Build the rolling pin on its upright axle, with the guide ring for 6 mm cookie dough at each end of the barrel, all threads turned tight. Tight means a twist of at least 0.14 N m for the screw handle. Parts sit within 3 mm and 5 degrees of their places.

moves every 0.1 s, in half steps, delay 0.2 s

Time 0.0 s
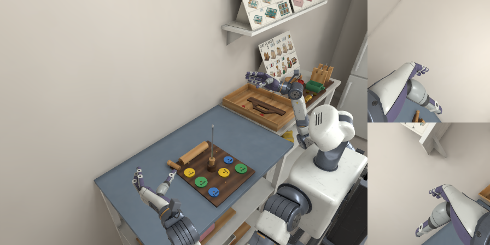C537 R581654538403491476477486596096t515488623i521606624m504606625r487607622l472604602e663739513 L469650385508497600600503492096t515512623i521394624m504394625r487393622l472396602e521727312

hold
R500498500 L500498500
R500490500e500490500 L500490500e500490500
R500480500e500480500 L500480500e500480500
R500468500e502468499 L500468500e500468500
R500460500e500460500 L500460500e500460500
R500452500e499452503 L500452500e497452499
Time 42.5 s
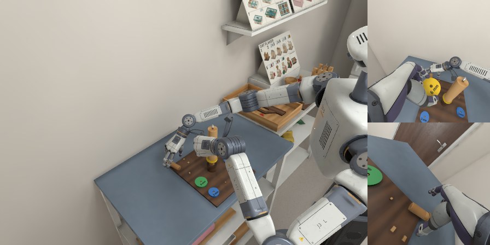C537 R473732475480598494442483420096t515488623i524606624m506606625r490540566l479538562e572667509 L514668435517574565597500475034t516488624i515421625m506456566r490458559l478460554e556673329

Rt500515501i500489501m500489500l500501498 L502498506
Rt500517501i500488501m500488500 L504494516
Rt500515501i500487500m500488500 L509488535
Rt500512500i500489500m500488500 L515482556
Rt500514500i500488500m500488500 L521476580
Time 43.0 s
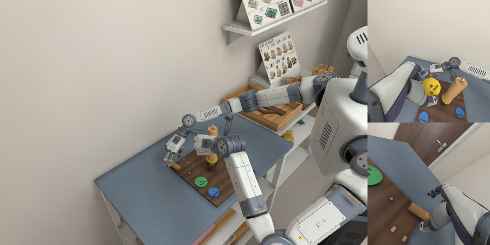C537 R473732475480598494442483420075t515504624i523593625m506595625r490540566l479539560e572667509 L514667438517574565597500475034t516488624i515421625m506456566r490458559l478460554e554673332

Rt500507500i500488500m500488500 L526472599
Rt500505500i500490500m500489500 L527474607500498500500
Rt500503500i500495500m500495500 L527484601e479484591
Ri500497500m500496500 L523498579
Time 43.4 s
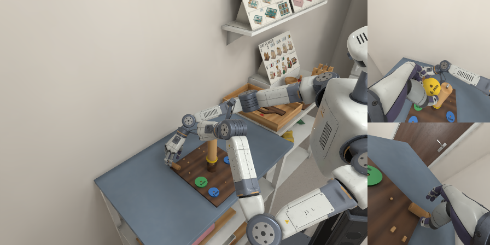C537 R473732475480598494442483420050t515514624i523579625m506580625r490540566l479539560e572667509 L519662457517574565597500475034t516488624i515421625m506456566r490458559l478460554e548672350

Rt500501500 L513510546
Rt500508499i500495499m500494499r500500498l500500498 L506518521
Rt500503500i500498500m500499500r500500499l500500499 L500516504
Rt500499500i500501500r500500501l500500501 L500510500
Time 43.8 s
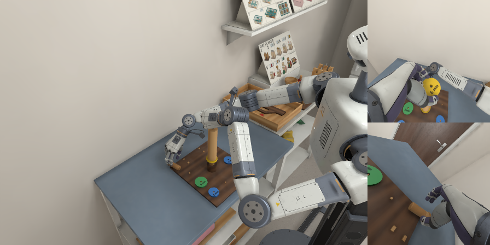C537 R473732475480598493442483420043t515518624i523575625m506576625r490540566l479539559e572667509 L522663469516574565597500475034t516488624i515421625m506456566r490458559l478460554e547671360

Rt500496500r500500501l500500501 L500506500t499494500
hold
Rt500499500
hold
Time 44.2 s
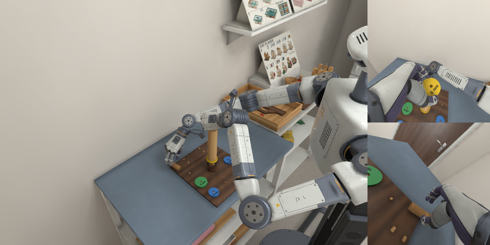C537 R473732475480598494442483420043t515517624i523576625m506576625r490540566l479539560e572667509 L522665469516574565597500475034t515488625i515421625m506456566r490458559l478460554e548672360

hold
L499502498501500497500
L499506498502500495500
L497508497504500494500
L499510498
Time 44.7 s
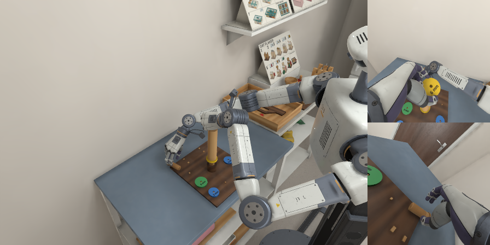C537 R473732475480598494442483420044t515517624i523576625m506576625r490540566l478539560e572667509 L522665469517574565597499475034t515488625i515421625m506456566r490458559l478460554e548672359

L499510498
L500508500
L500506500t501494499
L500506500
